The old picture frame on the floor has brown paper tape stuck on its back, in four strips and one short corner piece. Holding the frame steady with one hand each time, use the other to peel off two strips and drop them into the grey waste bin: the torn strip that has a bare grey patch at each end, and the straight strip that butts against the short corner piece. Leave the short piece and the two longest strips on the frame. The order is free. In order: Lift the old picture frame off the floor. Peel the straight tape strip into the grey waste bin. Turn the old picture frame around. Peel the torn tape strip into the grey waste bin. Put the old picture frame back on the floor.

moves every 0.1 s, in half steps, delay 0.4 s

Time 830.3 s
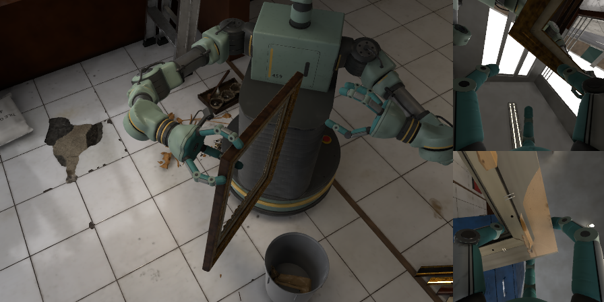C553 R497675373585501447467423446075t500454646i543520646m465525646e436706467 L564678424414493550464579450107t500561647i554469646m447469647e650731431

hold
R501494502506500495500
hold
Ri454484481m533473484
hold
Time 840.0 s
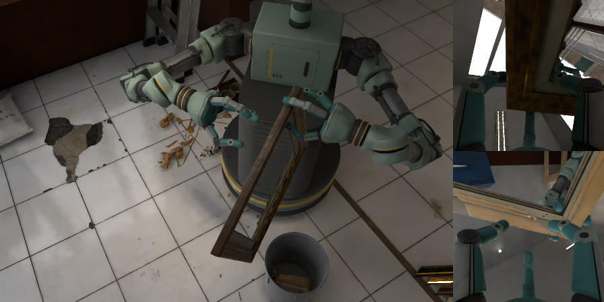C553 R506680405587500450541445572074t500455647i539522647m461522647e423721481 L533676416413499549475586456076t500546646i535476646m456478646e627721420

R503496505498500501500
hold
R501498502
hold
hold
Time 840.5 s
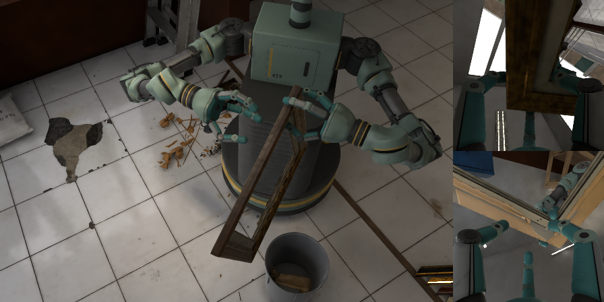C553 R508680407587501451545459579074t500455647i539522647m461522647e423721481 L533676416413499549475586456076t500546646i535476646m456478646e627721420

L503494503
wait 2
R509498498501500498500t500506494i494496492m507496492
R515498492501502496500t500511490i490494487m510494486
R523500486502502494500t500513487i489494487m510494487
R526500485502504492500t500512491i490494493m509495493
R527500485502504492500i491495497m509495497
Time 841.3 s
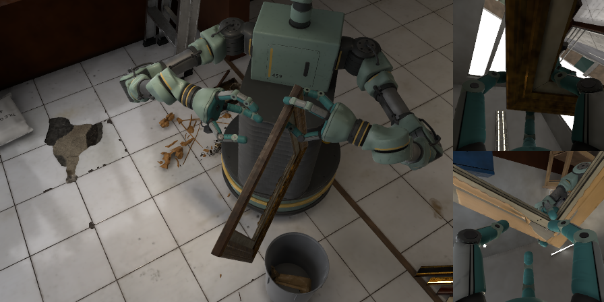C553 R508680407587501451545459579071t500456646i537522645m463522645e423721481 L533676416413499549475586456076t500546646i535476646m456478646e627721420

R527500485500504492500i495497499m503498499
R527500485500504494500t500502499i496498499m505497499
R526500485502502494500t500504500i498499500m503498500
R523498486502502494500t500496501i496498498m504498498
R520498489502502494500t500504497i489494495m511494495
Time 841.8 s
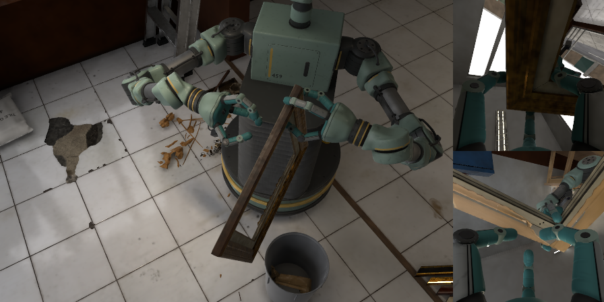C553 R513681403586498449545455578037t500473633i522513633m478513633e425721478 L533676416413499549475586456076t500546646i535476646m456478646e627721420

R517498491t500502499i498499499m502499499
R517500493501502496500t500509496i494497497m506496497
R514498494501502496500t500500501i503502502m496502502
R512498495501502496500t500500502i505502503m495503503
R509498497t500498502
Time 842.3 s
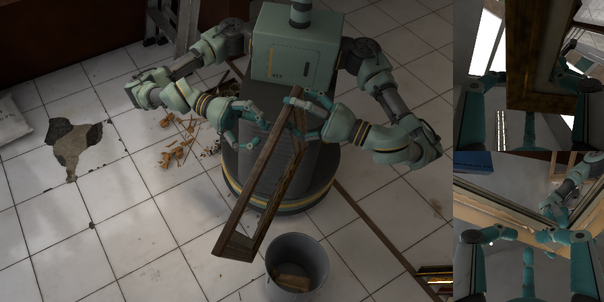C553 R517681400585495448544453577023t500475631i515509630m486509629e428722475 L533676416413499549475586456076t500546646i535476646m456478646e627721420

R507498498501502498500m497502502
hold
hold
hold
hold
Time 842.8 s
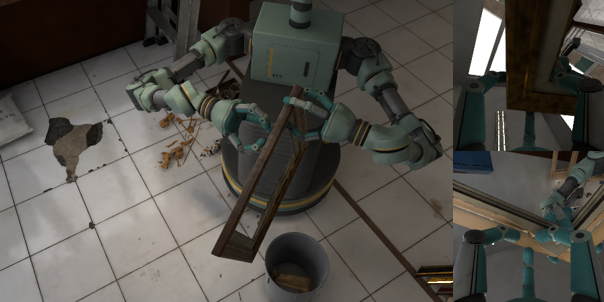C553 R519681399584493447544451576029t500477632i519511633m481511632e429722473 L533676416413499549475586456076t500546646i535476646m456478646e627721420

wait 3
R501496504
hold
hold
R501496502
hold
hold
R504496501
R504494499
R505494497
R505494497
R503494497
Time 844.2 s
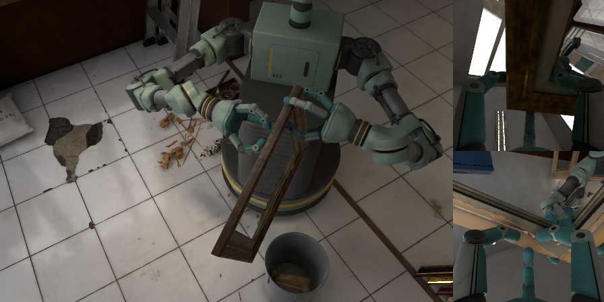C553 R519681398584493446544451575030t500477632i520511633m481511633e429722473 L533676416413499549475586456076t500546646i535476646m456478646e627721420

R499492498500498500500
R497492497
R497492497499498502500
R497494497499498502500
R498494499499498502500i499500500
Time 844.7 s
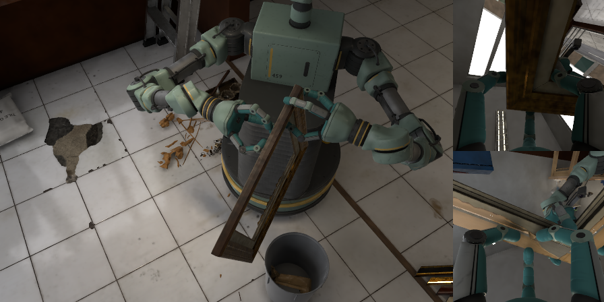C553 R520680397584493447544451575030t500477632i520511633m481511633e430721472 L533676416413499549475586456076t500546646i535476646m456478646e627721420

hold
R499496502500498500500
hold
hold
hold
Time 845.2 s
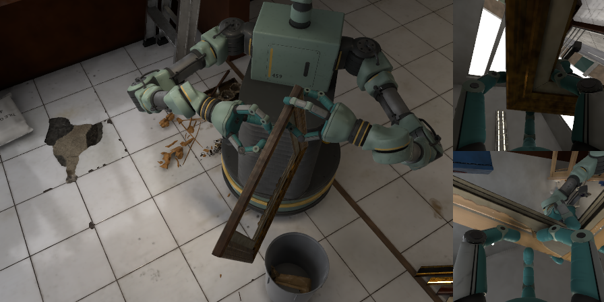C553 R519680396585494448543452576030t500477632i520511633m481511633e431721472 L533676416413499549475586456076t500546646i535476646m456478646e627721420

hold
R503498505501498502500t500501500i499499499m501499499
R505500506501496502500t500503499i495497498m504497498
R505500506501494504500t500505500i495497500m504497500
R506500506501492504500
R505500506501492504500t500503501i496498501m503498501
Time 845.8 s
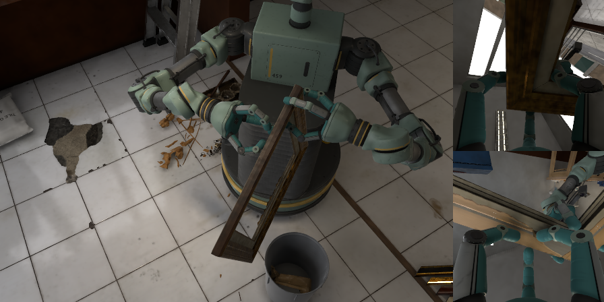C553 R519680396586494449542451576029t500477632i520511633m481511633e431721471 L533676416413499549475586456076t500546646i535476646m456478646e627721420

R506502506503492505500t500503500i496497500m504498500
R506502508t500504500i495497500m504498500
R506502508503494503500t500504500i495497500m504498500
R504502507501494502500t500504500i495497500m504498500
R505502506501494502500t500504500i495497500m504498500
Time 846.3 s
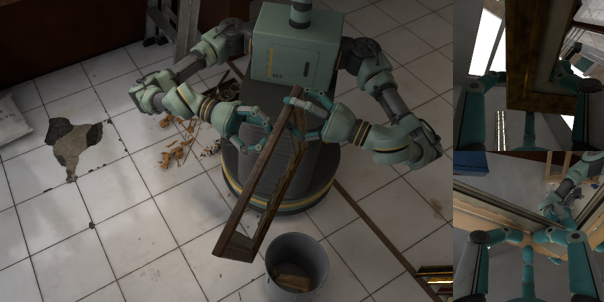C553 R520680397588497453540452578017t500482633i514508633m486508633e432721470 L533676416413499549475586456076t500546646i535476646m456478646e627721420

Rt500504500i495497500m504498500
R505500504t500504500i495497499m504498500
R503498503t500505500i495497499m504498500
Rt500505500i495497499m505497500 L501494504498500501500
Rt500505500i495497499m505497499
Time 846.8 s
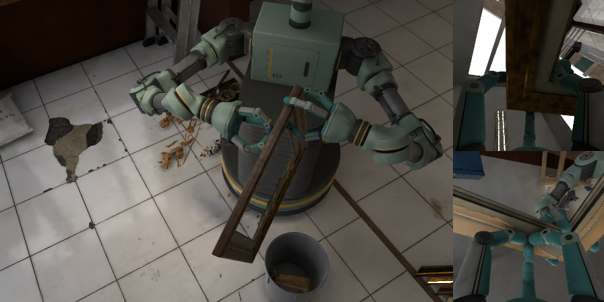C553 R521681398590500456538451579004t500489632i507505633m491505633e433721470 L533676416413499549475586456076t500546646i535476646m456478646e627721420

Rt500506499m506497498
Rt500501499m507496498
Rt500505496i493495494m507496495
Rt500508494i488493490m511494491
Rt500511492i484491486m514492487
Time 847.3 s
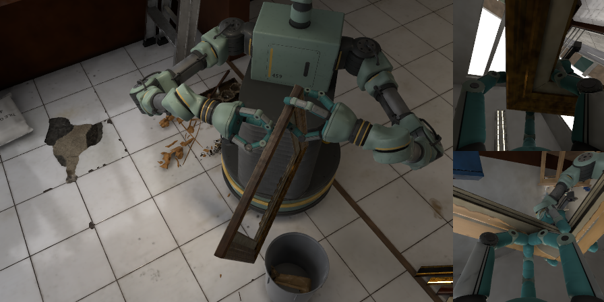C553 R521681398590500457538451579000t500493634i505504635m494503635e433721470 L534676416413499548475587457075t500546646i535476646m456478646e628721420

Rt500511492
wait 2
R496496505
R492496506
R488496507
R483494507498502499500 L499496504
R479492506499504498500
R477490506499506498500
R476490503499506498500
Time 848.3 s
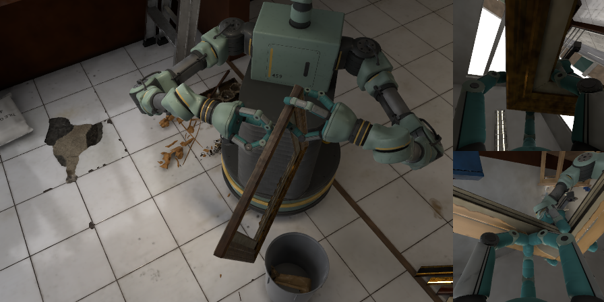C553 R521681399590500457538451579000t500493634i505503635m495503634e432721470 L533676416413499549475587457076t500546646i535476646m456478646e627721420

R479490502499506498500
R482492503
R489494503
hold
hold
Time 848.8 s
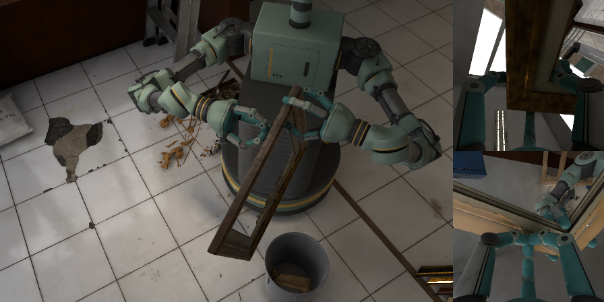C553 R517681399589498454539451578000t500494634i505503635m495503634e430721472 L533676416413499550474587457076t500546646i534476646m455479647e627721420

hold
Rt500507495i492495492m509496493
hold
Ri491495492m509495492
Rt500506496i492495493m508496494
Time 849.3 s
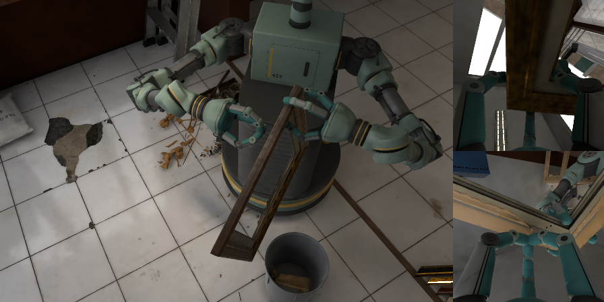C553 R515680399588498453540451578000t500494634i505503635m494503634e429722473 L533676416413499549475587457076t500546646i534476646m455479647e627721420

Rt500503498i496497496m504498497
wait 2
Rm505498496
Rt500502498
R505498504500502500500t500497499i501499497m499501498
R508500507501502498500t500488500i509504498m491506498
R512502508t500484500i514507498m486509499
R512504508t500486500
R512504508t500493499
R510504507m497501500
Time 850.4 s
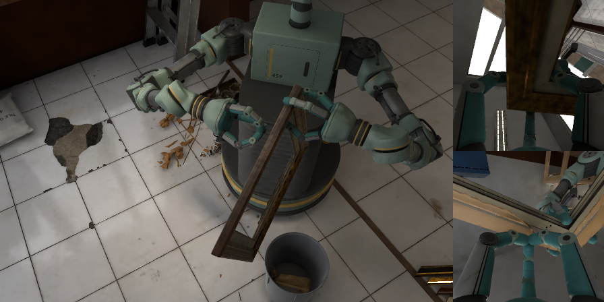C553 R516680399588498453540451577003t500490633i508504633m492505633e429721473 L533676416413499549475587457076t500546646i534476646m455479646e627721420

R511502505
R509502505
Rt500501500i499500500m500499500
R505500504
hold
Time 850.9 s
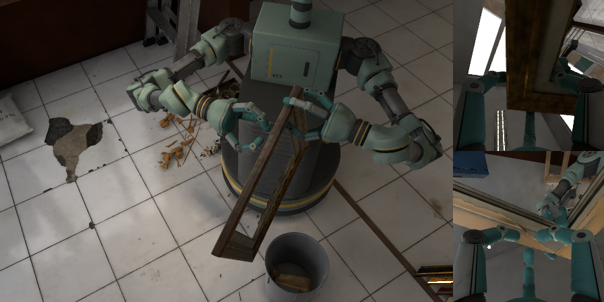C553 R518681400588497452540451577031t500476632i520511632m480512633e429722473 L533676416413499549475587457076t500546646i534476646m455479647e627721420

R503498503
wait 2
R502496501m501500500
R506494495t500501499i498499499m502499499
R509492490t500507497i491495495m510495495
R512490489t500504500i496498500m504498500
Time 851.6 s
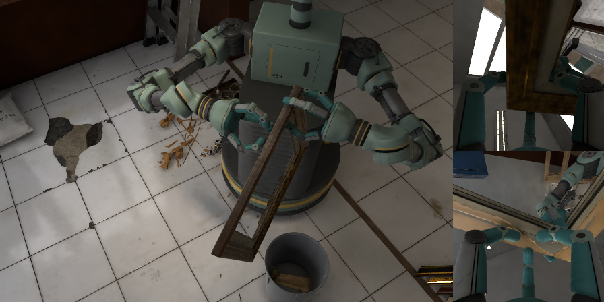C553 R519682400588497452540451577030t500477632i520511632m480511632e429722473 L533676416413499549475587457076t500546646i534476646m455479647e627721420

R511492491501498502500t500503501m503498501
R510494495t500502502i499499503m501499503
Rt500503501i497499501m503498501
R506498502499498502500t500504500i496498500m504498500
Rt500504500i496498500m504497500
R505498506499498502500t500504500i496498500m504498500
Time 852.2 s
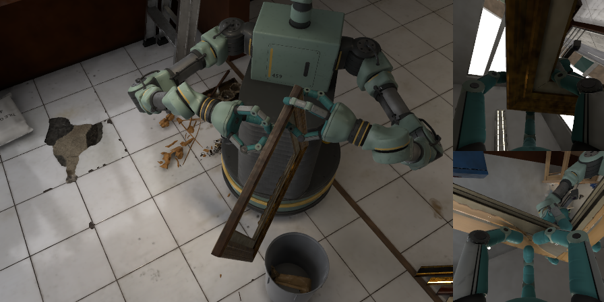C553 R520681398588498453540451577019t500482632i515509632m485509632e431721471 L533676416413499549475587457076t500546646i534476646m455479647e627721420

R505498506t500504500i496498500m504498500
R504500507502498501500t500504500i496498500m504498500
Rt500505500i496498501m504497500
Rt500505500i496498501m504497500
Rt500505500i496497500m505497500
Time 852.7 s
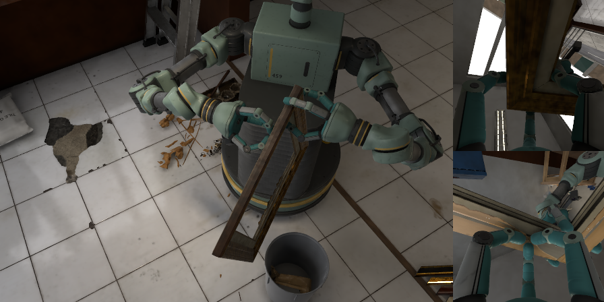C553 R521681398589499454540451578007t500487632i510506632m491505633e432721470 L533676416413499549475587457075t500546646i534476646m455479646e627721420

Rt500501499i495497499m506497499
Ri494497498m502500498
Rt500508495i492496494m509496493
Rt500515489i482491483m519491482
Rt500522482i475487472m526487471
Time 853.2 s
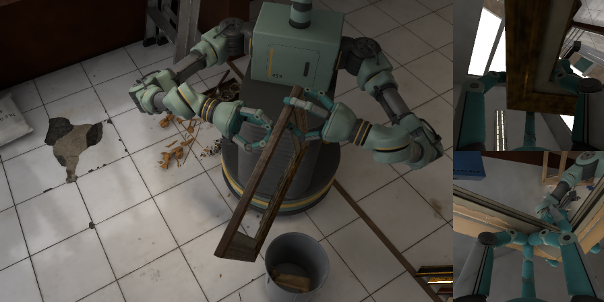C553 R521681398589499454539450577000t500491634i507503635m494502635e432721470 L533676416413499548475587457075t500546646i534476646m455479646e628721420

Rt500522480i474486469m527486468
Rt500521481m527486469
hold
R501498504t500521481
R496496505
R491496508
R486494506
R486494506
Rt500520482i475486472m526487472
Rt500517486i478488478m522489478
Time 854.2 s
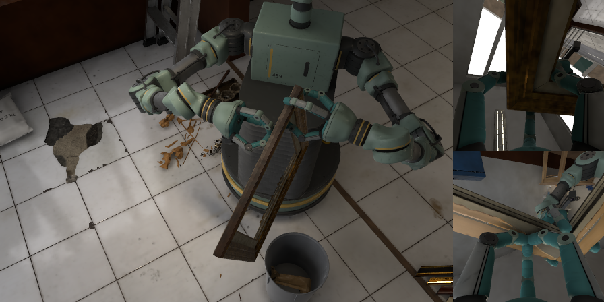C553 R521681399589499455539450577000t500493633i506503634m494501633e432721471 L533676416413499549475587457076t500546646i534476646m455479647e627721420

Rt500519484i476487475m524488475
Rt500520482i474486471m526487471
Rt500521480i473485469m527487469
hold
hold
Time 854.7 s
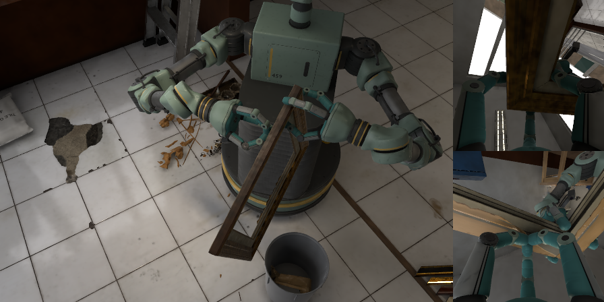C553 R519681399589499455539450577000t500493634i506503634m494501633e431721471 L533676416413499550475587457076t500546646i534476646m455479647e627721420

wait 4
R492494506
R487492509
R480488511
R477486514
R475482513
R474480515
R474478515498500499500 Lt500462487m548523478
R474480515
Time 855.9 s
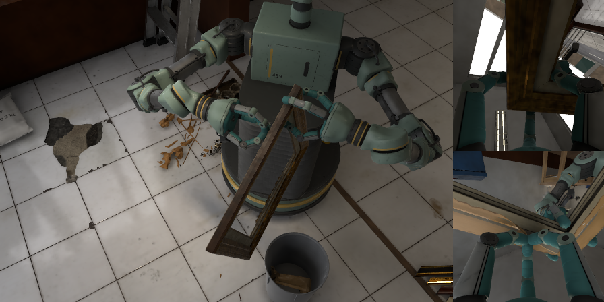C553 R517680400589499455539450577000t500493634i506503634m494501633e430720472 L533676416414499550474587457076t500546646i534476646m455479647e626721420

R479482513
hold
hold
hold
hold
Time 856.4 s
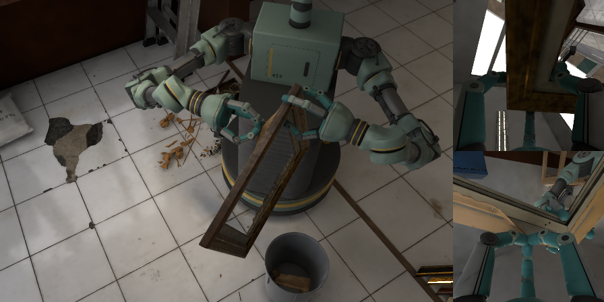C553 R514678401589499455539451578000t500493634i506503634m494501634e428720474 L532675417414499552473586457076t500546646i534476646m455479647e626721419

R490496497500502500500 L510494495496494501500
R485502487498504501500 L515492498
R475512472 L519490499495496503500
R465524458498506501500 L520488502495498503500
R457534443498506501500 L520486504
R457540435498506501500t500520482i475486471m526487472 L517488507495502503500
R460536438498506501500t500517486i478487477m523489478 L517488507494502505500
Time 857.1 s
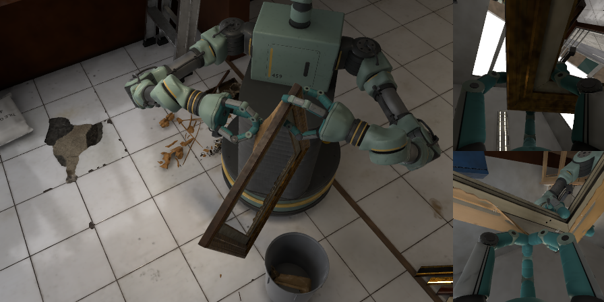C553 R513678400589499454540451578000t500493634i506503634m494501633e428720474 L533675417415499552473586457076t500546646i533476645m455480647e626721419

R468528448499506502500t500515488i480489481m521490482 L514488508494504505500
R480516469t500512491i484491486m517493487 L510490507
Rt500511491i485491486m516493487
Rt500512490i483490484m517492485
R498498501t500511491i484490485m517492486
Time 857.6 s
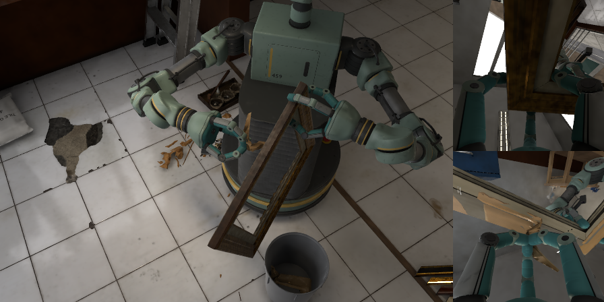C553 R504685389587499451543453577000t500493634i506503634m494501634e431724471 L536674417415499553472586457076t500546646i533476646m454480646e628720420

Ri485491486m516492487
hold
hold
hold
R485508481498502499500 L505494504495502503500
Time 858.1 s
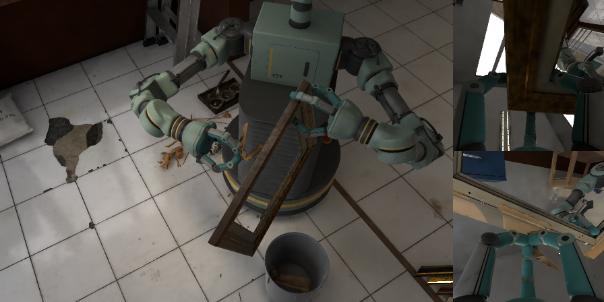C553 R502686385587500450544453576000t500494634i506504635m494502634e432724471 L537673418416498554471585457076t500546646i533476646m454480646e628720420

R468520459498504501500 L509492505
R454530438 L512488508495504503500
R446534429498506501500 L514488508495506503500
R442534428498506501500 L516486509493504504500
R441532434498506501500 L516488509493504504500
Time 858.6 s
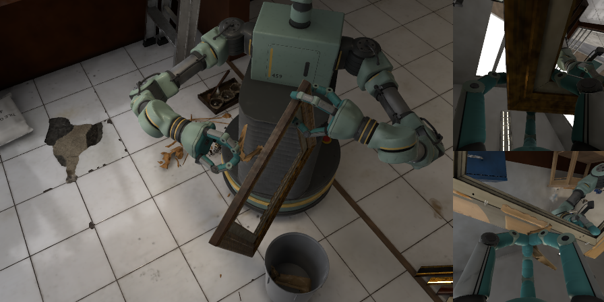C553 R501687383586499449545453576000t500494633i506504635m494502634e432725470 L538673418416499554471585457075t500546646i533476646m454480646e628720420

R440530444498506501500 L514486510493504504500
R439528459498506501500 L514486510494506505500
R434530484498506501500 L514484510494506505500
R430532510498506501500 L514486508494506505500
R428534537499506502500 L514486508
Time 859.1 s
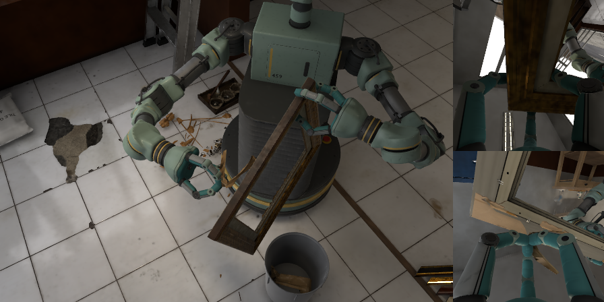C553 R489694369585499447547454575000t500494633i505504635m494502634e438724465 L540672419418499557469584457076t500546646i532476645m454481646e628719420

R429532554499506502500t500513490i483489483m519491484 L514488508493504504500
R434530559498506501500t500512490 L514488508493504504500
R435530556498506501500t500512491i484490484m518492485 L514488508493504504500
R439532542i484490484
R441534528t500514489i483489482m520490482
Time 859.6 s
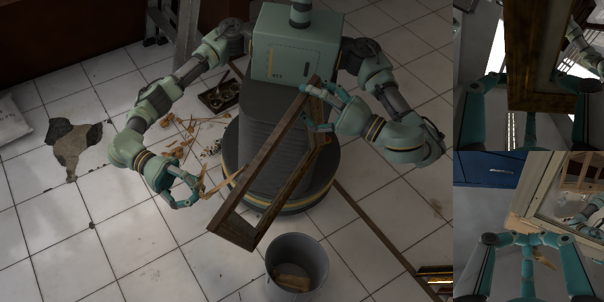C553 R476701370582499443551456574000t500494633i505504635m494502634e434727469 L543670420420498560466584457076t500546646i532475645m454481646e628718420

R449534518t500515487i480487479m522488479
R448534512t500517485i478486475m524487475 L501496502495500503500
R452532508t500514489i482489482m519490482 L501496502494500505500
R456528508t500515487i480488479m521489479
R470520508t500514488i482488480m520490481
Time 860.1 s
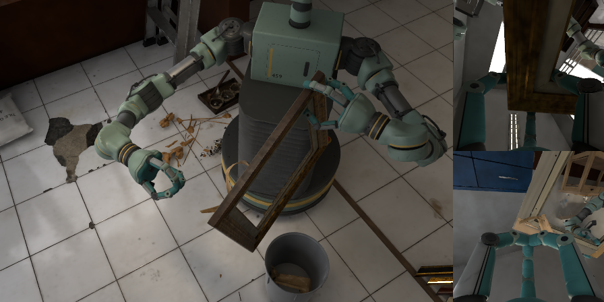C553 R463708378581499441553457573000t500494633i504504634m494502634e427732478 L545669421422499562465583456075t500546646i533476646m454480646e629717420

Rt500511490i485490484m517492484
Rt500509493i489491488m514494488
Rt500506495i492493491m510496492
R501496502t500503497i496495495m506499495
Rt500500498i499497496m504501497
